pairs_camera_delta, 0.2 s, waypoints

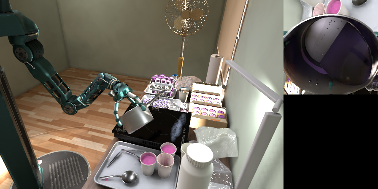R -33 92 867, 52 85 -13, -49 42 77, 138, tips 0 -80 152, 68 39 153, -64 37 153. Camera 687, 1 -87 -50

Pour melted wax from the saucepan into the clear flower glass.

position x=-1 y=-2 z=-1 rotation rx=-0.3 ry=+0.5 rz=-0.8 grip=-15 thumb thumb_x=-2 thumb_y=+27 thumb_z=+5 index index_x=-33 index_y=-15 index_z=+5 middle middle_x=+34 middle_y=-25 middle_z=+2
